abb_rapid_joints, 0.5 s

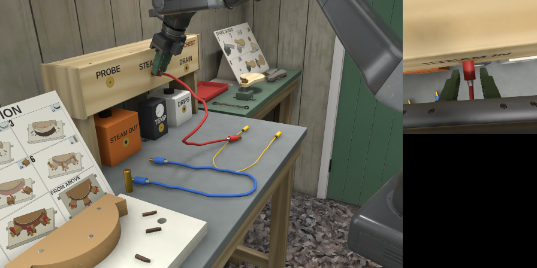R joints -9 55 41 3 57 -7, 840 67 248, 45 12 -89, 25 -97 0, 33. Torso joints 519. Base. Camera -48 718 497, 67 -62 -40, -69 -72 -3
MoveAbsJ [-8.9,54.8,41.0,3.2,56.7,-6.5], vmax, fine, tool0;
g_MoveTo 32.6;
Set_torso [518.8];
Set_base [0.0,0.0,0.0];

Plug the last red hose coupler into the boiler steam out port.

MoveAbsJ [-11.9,45.8,59.1,-14.7,50.8,31.2], vmax, fine, tool0;
g_MoveTo 47.6;
Set_base [0.1,0.0,0.0];
